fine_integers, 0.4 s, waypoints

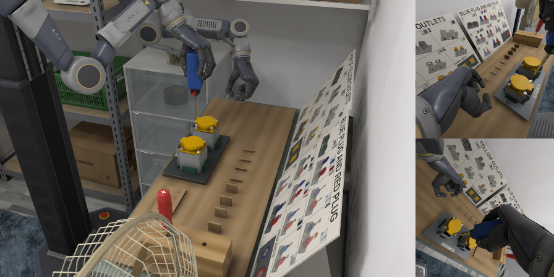R 441 81 279, 0 -23 -97, 100 7 -1, 38, tips 15 20 125, 20 72 126, 4 74 126, -13 74 121, -28 67 109. L 522 207 143, -27 -42 -87, -84 54 0, 6, tips 18 -32 107, 18 -62 108, 6 -44 74, -10 -40 66, -22 -39 59. Base. Camera 817 -887 743, -28 78 -55, 95 33 -1
44112,8135,27876,20311,21711,-2464,3808,1504,1972,12463,2027,7156,12559,368,7405,12568,-1329,7432,12116,-2786,6739,10897,52191,20698,14283,12752,-23344,3397,642,1766,-3167,10668,1797,-6234,10789,619,-4385,7397,-994,-4044,6625,-2171,-3937,5912,0,0,0

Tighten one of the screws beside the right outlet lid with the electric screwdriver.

44099,8622,27200,20844,21173,-2478,2306,1304,3972,12063,2027,6307,12360,368,6605,12368,-1268,7111,11997,-2860,6748,10898,52168,20668,14298,12756,-23348,3390,636,1759,-3172,10675,1796,-6216,10777,615,-4396,7419,-995,-4047,6639,-2167,-3942,5874,1,12,2
